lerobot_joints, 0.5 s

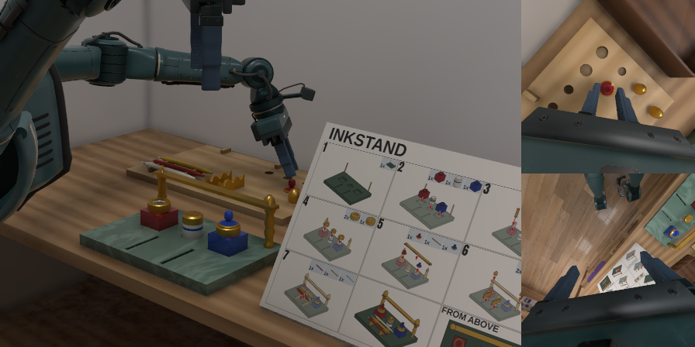R joints 147 33 -105 103 -41 98 -114, 332 -117 401, 0 0 -100, 0 100 0, 110. L joints 75 61 -80 56 -84 63 -28, 584 512 63, 36 -12 -93, -33 -94 0, 28. Torso joints 376. Base. Camera 213 -1132 613, 17 93 -32, 98 -17 3
{"right_j1.pos": 146.9, "right_j2.pos": 33.2, "right_j3.pos": -105.5, "right_j4.pos": 102.9, "right_j5.pos": -40.9, "right_j6.pos": 97.6, "right_j7.pos": -113.6, "right_grip.pos": 100, "left_j1.pos": 75.0, "left_j2.pos": 60.6, "left_j3.pos": -79.8, "left_j4.pos": 55.5, "left_j5.pos": -84.2, "left_j6.pos": 63.4, "left_j7.pos": -27.6, "left_grip.pos": 26, "t1.pos": 376.5, "forward.pos": 0.0, "left.pos": 0.0, "turn_left.pos": 0.0}

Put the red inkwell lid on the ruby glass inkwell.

{"right_j1.pos": 146.9, "right_j2.pos": 33.2, "right_j3.pos": -105.5, "right_j4.pos": 102.9, "right_j5.pos": -40.9, "right_j6.pos": 97.6, "right_j7.pos": -113.6, "right_grip.pos": 100, "left_j1.pos": 72.7, "left_j2.pos": 59.2, "left_j3.pos": -79.7, "left_j4.pos": 53.5, "left_j5.pos": -83.3, "left_j6.pos": 61.5, "left_j7.pos": -28.9, "left_grip.pos": 26, "t1.pos": 376.5, "forward.pos": 0.0, "left.pos": 0.0, "turn_left.pos": 0.0}
